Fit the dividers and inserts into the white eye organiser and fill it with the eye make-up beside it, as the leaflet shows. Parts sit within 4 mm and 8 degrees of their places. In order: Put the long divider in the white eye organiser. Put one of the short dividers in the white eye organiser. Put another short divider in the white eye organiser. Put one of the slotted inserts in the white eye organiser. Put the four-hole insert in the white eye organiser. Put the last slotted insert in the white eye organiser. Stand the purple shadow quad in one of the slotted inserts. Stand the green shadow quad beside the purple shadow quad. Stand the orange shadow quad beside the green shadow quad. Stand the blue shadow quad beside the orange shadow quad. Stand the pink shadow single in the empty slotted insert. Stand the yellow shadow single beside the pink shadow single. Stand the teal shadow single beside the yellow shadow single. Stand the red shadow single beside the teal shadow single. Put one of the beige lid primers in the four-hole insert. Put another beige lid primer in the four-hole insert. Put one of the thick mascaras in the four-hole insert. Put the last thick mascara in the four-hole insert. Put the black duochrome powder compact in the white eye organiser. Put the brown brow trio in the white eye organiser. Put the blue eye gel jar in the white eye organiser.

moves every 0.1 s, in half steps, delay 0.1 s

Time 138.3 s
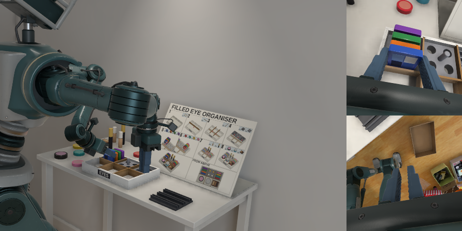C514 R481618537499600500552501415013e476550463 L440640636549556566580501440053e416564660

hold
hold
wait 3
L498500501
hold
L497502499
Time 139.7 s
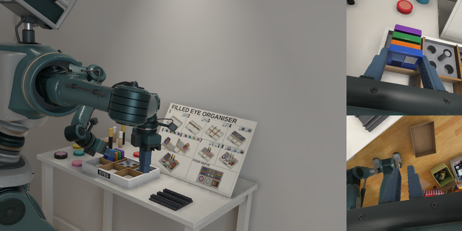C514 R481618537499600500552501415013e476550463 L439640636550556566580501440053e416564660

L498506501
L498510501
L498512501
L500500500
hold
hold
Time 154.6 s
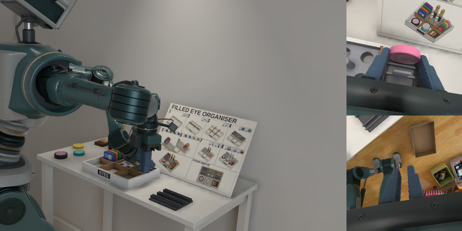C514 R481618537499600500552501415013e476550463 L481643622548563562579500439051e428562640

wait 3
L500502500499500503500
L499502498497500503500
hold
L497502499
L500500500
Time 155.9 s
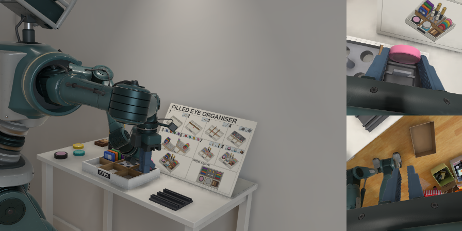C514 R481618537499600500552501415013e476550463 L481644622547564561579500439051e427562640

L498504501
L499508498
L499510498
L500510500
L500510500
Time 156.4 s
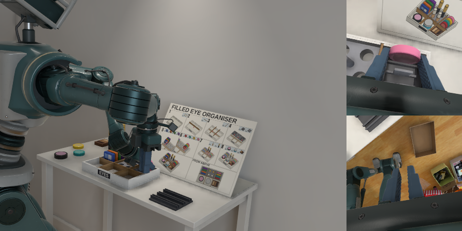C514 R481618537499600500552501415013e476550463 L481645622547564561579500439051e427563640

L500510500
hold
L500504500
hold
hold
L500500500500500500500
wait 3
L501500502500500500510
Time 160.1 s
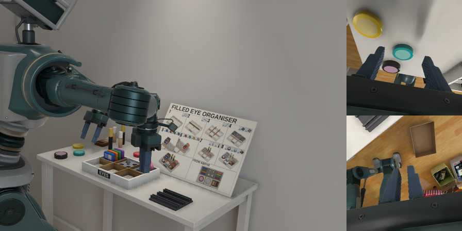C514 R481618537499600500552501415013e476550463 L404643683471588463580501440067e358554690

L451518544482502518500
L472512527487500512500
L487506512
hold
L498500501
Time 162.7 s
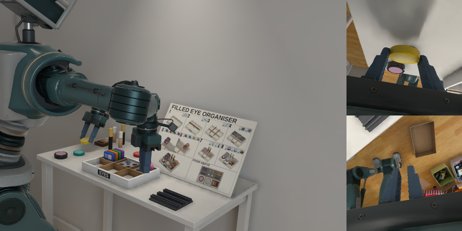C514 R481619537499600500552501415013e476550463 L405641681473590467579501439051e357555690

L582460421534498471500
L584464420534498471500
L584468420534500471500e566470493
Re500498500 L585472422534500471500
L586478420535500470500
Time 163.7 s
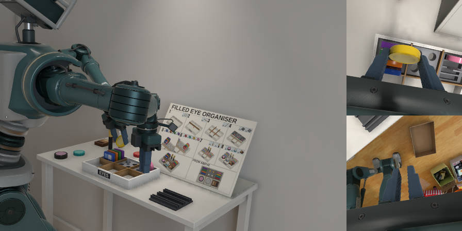C514 R481618537499600500552501415013e476550463 L453628640524591533579502439051e397545678

L587510422535500470500e613530385
L582514426534500473500
L569518437529500475500
L554522452522500480500
L532518472514500488500
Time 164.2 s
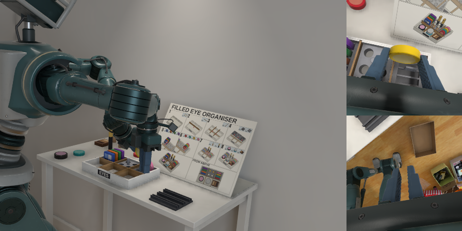C514 R481619537499600500552501415013e476549463 L476632620545567559580501439051e426556645

L516514487509500494500
hold
hold
hold
hold
L500502500
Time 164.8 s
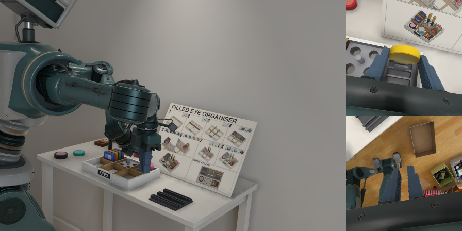C514 R481618538499600500552501415013e476549463 L478634618546564562580501439051e427558642

L500504500
L500508500
L502510499497500499500
L502510499
L500510500
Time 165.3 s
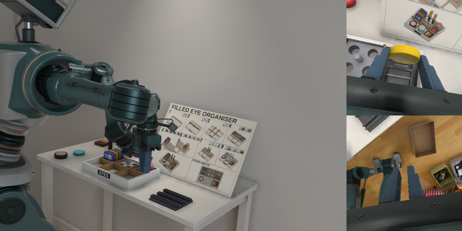C514 R481618537499600500552501415013e476549463 L478635618546564561580500439051e427559642

L498512501
L500512500
L500510500
L500510500
L500512500
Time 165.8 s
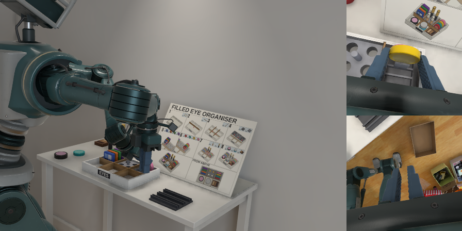C514 R481618537499600500552501415013e476549463 L478639618546564561580500439051e427561641

L500512500
L500510500
L500510500
L500512500
L500512500
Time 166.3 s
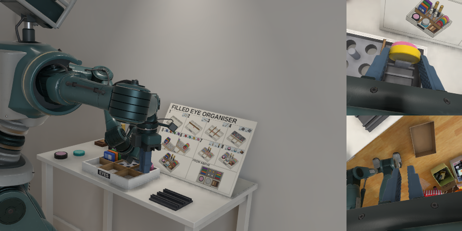C514 R481618537499600500552501415013e476549463 L478642618546564561580500439051e427563640

L500510500
L500510500
L500510500
L500512500
L500512500
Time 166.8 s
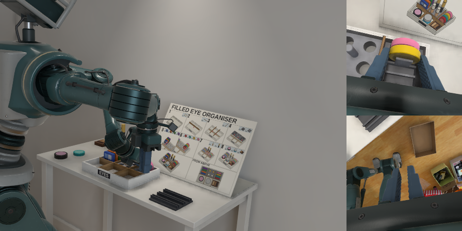C514 R481618537499600500552501415013e476549463 L478644618547564561580500439051e427565640

L500512500
L500510500
hold
hold
L500500500
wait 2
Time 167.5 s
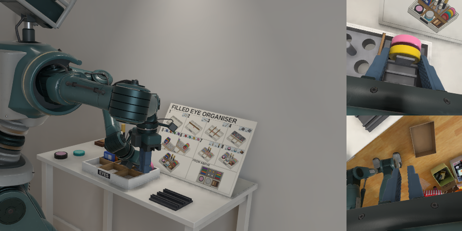C514 R481619537499600500552501415013e476549463 L478646618547564561580500439051e427567639

hold
L500500500500500500510
L500500500500500500505
hold
hold
hold
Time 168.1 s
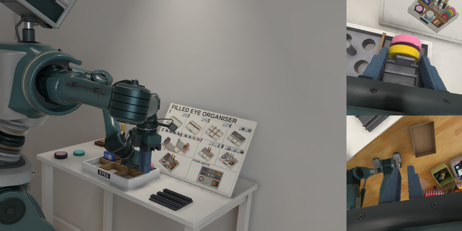C514 R481618537499600500552501415013e476549463 L478646618547564561580500439056e427567639

hold
L500500500500500500495
hold
L500500500500500500505
hold
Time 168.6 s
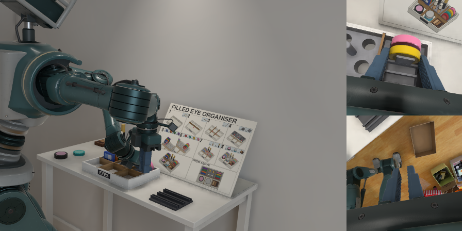C514 R481618537499600500552501415013e476549463 L478646618547564561580500439052e427567639

hold
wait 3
L500492500
L498480501
L496462502499500503500
L491448506497500503500
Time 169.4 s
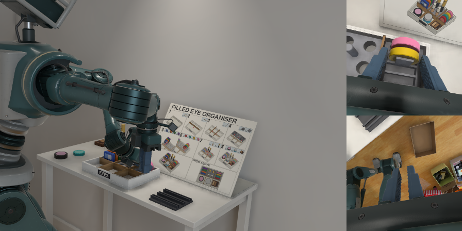C514 R481618537499600500552501415013e476549463 L478643618546564561579500439056e427565640

L473444519489500509500
L452450535479500517511
L428464551468500528500
L409480563460500534500e414454623
Re499496503 L399490569455500538500e388462623
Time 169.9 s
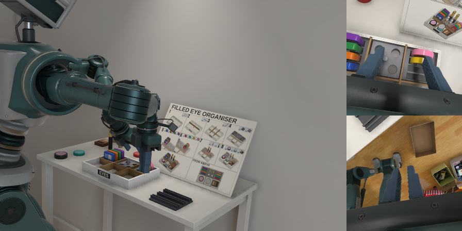C514 R481618537499600500552501415013e476549463 L463631628533584544579501439067e414551664

L393496572451500539500e369474614
L391504572451500539500e360486596
L392508574449500540500
L391514572450500542500
L394518573451498539500
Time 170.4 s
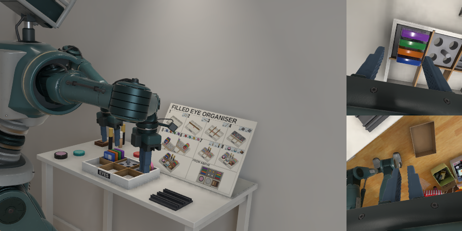C514 R481618537499600500552501415013e476548463 L436631645503600505579500439067e385547684

L396524573453498539500
L397528570454500540500
L399534569455500538500
L407538564460500534500
L424540552466502529500
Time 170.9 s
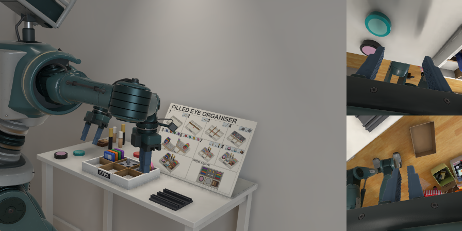C514 R481618537499600500552501415013e476548463 L408639663471588462580500439067e360554690

L448540536476502521500
L472534520487500512500
L487524510
L497512503
hold
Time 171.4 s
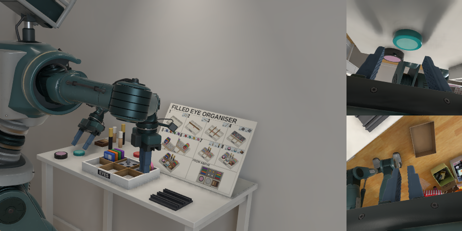C514 R481618537499600500552501415013e476548463 L398647670460576449579501439067e360561689

hold
hold
L500506500
L500514500
L500524500
L502528499
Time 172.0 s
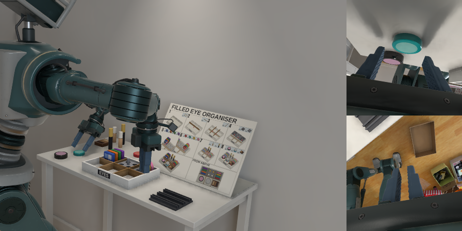C514 R481618537499600500552501415013e476548463 L398649670460576449579501439067e360562689

L502524499
L500518500500500500479
hold
hold
L500500500
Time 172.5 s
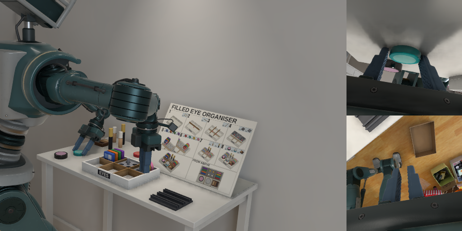C514 R481618537499600500552501415013e476548463 L398654670460576449579501439052e363565688

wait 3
L500492500
L502480499
L507462495503500497500e491474506
L514448488507500495500
L531438475515500490500
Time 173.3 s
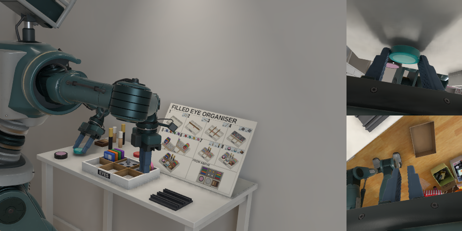C514 R481618538499600500552501415013e476548463 L399650669461577450579501439051e361562689

L549436461523500482500
L567438447531502475500
L578444438535500470500
L587450432538500467500
L590456429540500466500
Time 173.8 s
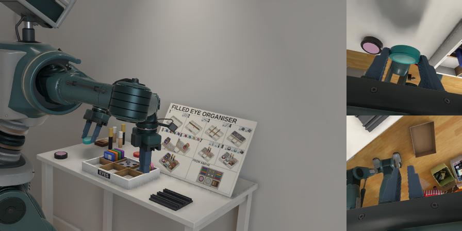C514 R481618537499600500552501415013e476548463 L413634658476593471579501439051e360552690

L592464428544500465500e590462483
L594472427543500463500e609462471
L594482427543500463500
L594490427543498463500
L595498427545498462500
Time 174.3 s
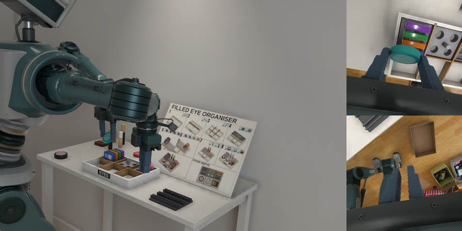C514 R481618537499600500552501415013e476548464 L441625638511598516579501439051e394543680

L597506426545500462500e641510389
L594516429544500465500
L591522433542500466500
L579536440537500470500
L561546454529500475500
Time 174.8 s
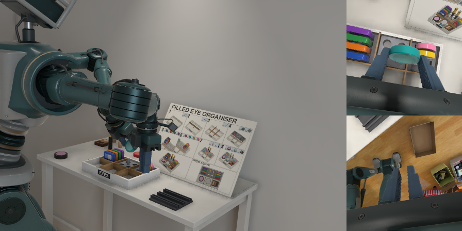C514 R481618537499600500552501415013e476549463 L465627621537579550579501439051e421548655

L538552472519500484500
L521552487511500491500
L507542497e499544487
L501528502e494536502
L500514504e495522504
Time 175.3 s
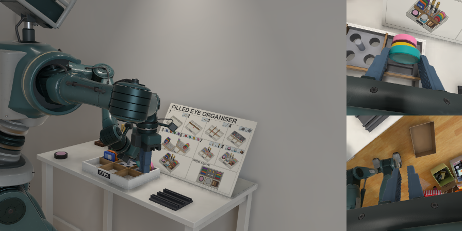C514 R481618537499600500552501415013e476549463 L475639613547564562579501439051e429561637

hold
hold
L498502501
hold
hold
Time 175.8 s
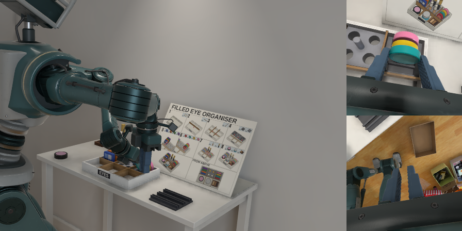C514 R481618537499600500552501415013e476549463 L474641614546564562579501439051e428564638

L500502500
L503504503499500498500
L503508503
L503510501
L500510500
L500510500
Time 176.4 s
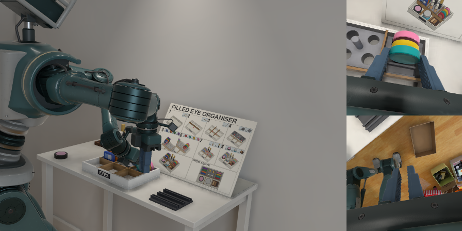C514 R481618537499600500552501415013e476549463 L475643614547564561579500439051e428565638

L500512500
L500512500
L500512500
L500510500
L500508500
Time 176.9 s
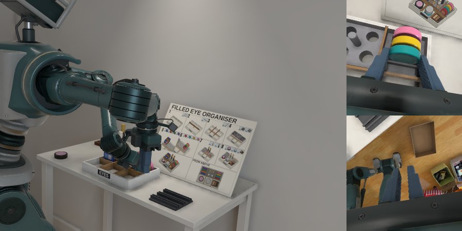C514 R481618537499600500552501415013e476549463 L475646614547564561579500439051e428567637

L500504500
hold
hold
L500500500500500500500
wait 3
L501500502500500500510
L500500500500500500505
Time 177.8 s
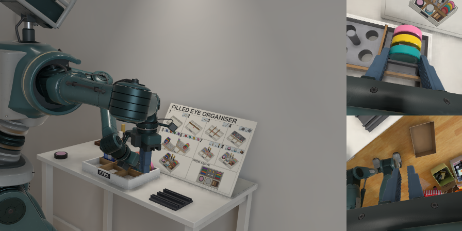C514 R481618537499600500552501415013e476549463 L475646614547563562579500439051e427568637

L500500500
hold
hold
hold
L500500500500500500495
hold
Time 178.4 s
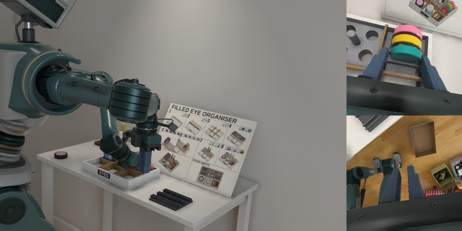C514 R481618537499600500552501415013e476549463 L475646614547563562579500439056e427568637

L500500500500500500505
hold
hold
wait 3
L500492500
L500482500498500501500
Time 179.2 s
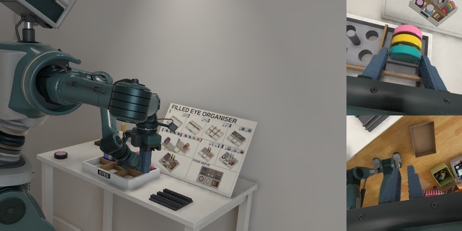C514 R481618537499600500552501415013e476549463 L475646614547563562579500439056e428567637

L502464504
L502446510499502503500
L509434529499510503500
L518432551499518503511
L526440574495524504500
